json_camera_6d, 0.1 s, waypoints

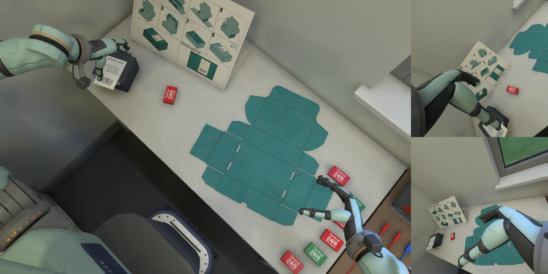R 228 123 663, -81 -34 47, 58 -56 59, 81, tips 13 -10 103, 18 89 104, 3 90 105. L -236 -186 813, -1 29 96, -69 69 -21, 81, tips 13 10 103, 18 -89 104, 3 -89 105. Base. Camera 1058, 1 -29 -96
{"right": {"position": [0.228, 0.123, 0.663], "rotation": [-0.059, -0.755, -0.653, 0.581, -0.557, 0.593], "gripper": 0.081, "thumb": [0.013, -0.010, 0.103], "index": [0.018, 0.089, 0.104], "middle": [0.003, 0.090, 0.105]}, "left": {"position": [-0.236, -0.186, 0.813], "rotation": [0.726, 0.660, -0.194, -0.688, 0.694, -0.214], "gripper": 0.081, "thumb": [0.013, 0.010, 0.103], "index": [0.018, -0.089, 0.104], "middle": [0.003, -0.089, 0.105]}, "base": [0.000, 0.000, 0.000]}

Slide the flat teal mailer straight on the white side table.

{"right": {"position": [0.267, 0.059, 0.648], "rotation": [0.688, -0.474, -0.550, 0.350, -0.448, 0.823], "gripper": 0.081, "thumb": [0.013, -0.010, 0.103], "index": [0.018, 0.089, 0.104], "middle": [0.003, 0.090, 0.105]}, "left": {"position": [-0.236, -0.185, 0.812], "rotation": [0.726, 0.660, -0.194, -0.688, 0.693, -0.214], "gripper": 0.081, "thumb": [0.013, 0.010, 0.103], "index": [0.018, -0.089, 0.104], "middle": [0.003, -0.089, 0.105]}, "base": [0.000, -0.001, 0.001]}
